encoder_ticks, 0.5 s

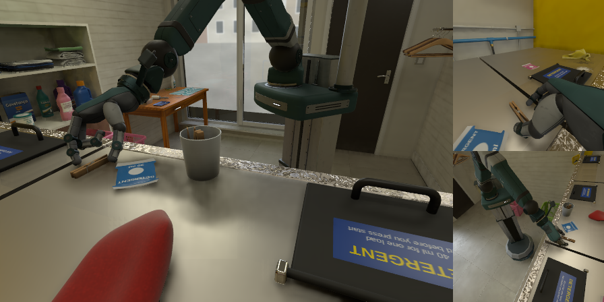R joints -26 41 90 -5 56, 697 352 1303, 18 65 -74, 96 -27 0, 27, tips 15 18 124, 15 76 125, 7 44 74. Torso joints 937. Camera 637 801 1489, -35 -84 -42, -92 40 -2
1751,2513,3074,1993,2689,27,15,18,124,15,76,125,7,44,74,937

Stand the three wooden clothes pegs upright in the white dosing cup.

1769,2502,3097,1982,2687,14,15,26,125,15,66,125,7,44,73,937
